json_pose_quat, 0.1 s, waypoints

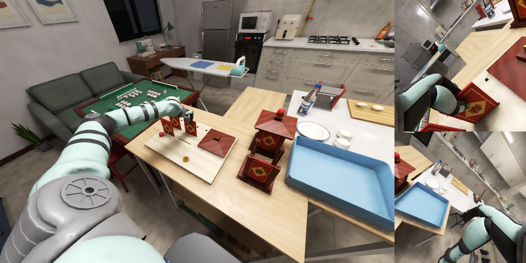R 379 -321 427, -1 0 -100, 92 -40 -1, 81, tips 13 -10 103, 18 89 104, 3 90 105. L 589 430 120, 6 0 -100, -100 -6 -6, 0, tips 13 -31 104, 17 -43 105, 4 -45 104. Base. Head 33 38. Camera 123 47 610, 59 43 -69, 54 -84 -6
{"right": {"position": [0.379, -0.321, 0.427], "rotation": [0.002, -0.837, -0.547, 0.003], "gripper": 0.081, "thumb": [0.013, -0.010, 0.103], "index": [0.018, 0.089, 0.104], "middle": [0.003, 0.090, 0.105]}, "left": {"position": [0.589, 0.430, 0.120], "rotation": [0.023, -0.729, 0.684, -0.022], "gripper": 0.000, "thumb": [0.013, -0.031, 0.104], "index": [0.017, -0.043, 0.105], "middle": [0.004, -0.045, 0.104]}, "base": [0.000, 0.000, 0.000], "head": [0.573, 0.663]}

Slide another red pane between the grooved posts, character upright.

{"right": {"position": [0.379, -0.322, 0.427], "rotation": [0.000, -0.835, -0.550, 0.002]}, "left": {"position": [0.589, 0.430, 0.128], "rotation": [0.025, -0.727, 0.686, -0.020], "thumb": [0.014, -0.041, 0.100], "index": [0.017, -0.036, 0.102], "middle": [0.004, -0.043, 0.104]}, "head": [0.571, 0.661]}
